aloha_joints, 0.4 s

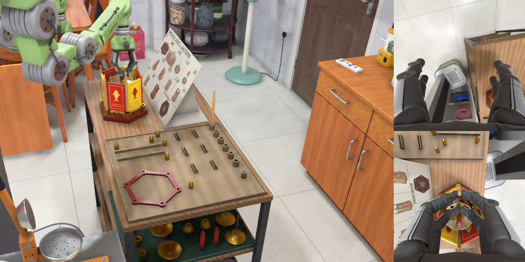R joints -36 10 66 30 104 158 -22, 470 49 219, -9 -20 -98, -97 24 4, 1, tips 18 -7 146, 18 9 147, -18 5 145, -18 -5 145. L joints 43 -16 62 66 120 148 -130, 373 468 168, 0 0 -100, 89 -46 0, 126, tips 18 74 147, 18 -74 147, -18 -74 147, -18 74 147. Torso joints 843. Base. Camera -231 -1422 1028, 49 67 -56, 82 -56 4
[0.746, -0.274, 1.088, 1.150, 2.092, 2.584, -2.273, 1.00, 0.018, 0.074, 0.147, 0.018, -0.074, 0.147, -0.018, -0.074, 0.147, -0.018, 0.074, 0.147, -0.622, 0.171, 1.148, 0.532, 1.820, 2.758, -0.381, 0.00, 0.018, -0.007, 0.146, 0.018, 0.009, 0.147, -0.018, 0.005, 0.145, -0.018, -0.005, 0.145, 0.843, 0.000, 0.000, 0.000]

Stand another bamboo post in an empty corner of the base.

[0.746, -0.274, 1.088, 1.150, 2.092, 2.584, -2.273, 1.00, 0.018, 0.074, 0.147, 0.018, -0.074, 0.147, -0.018, -0.074, 0.147, -0.018, 0.074, 0.147, -0.624, 0.174, 1.094, 0.574, 1.845, 2.732, -0.354, 0.00, 0.018, 0.005, 0.140, 0.018, -0.009, 0.138, -0.018, -0.009, 0.138, -0.018, 0.009, 0.138, 0.843, 0.000, 0.000, 0.000]
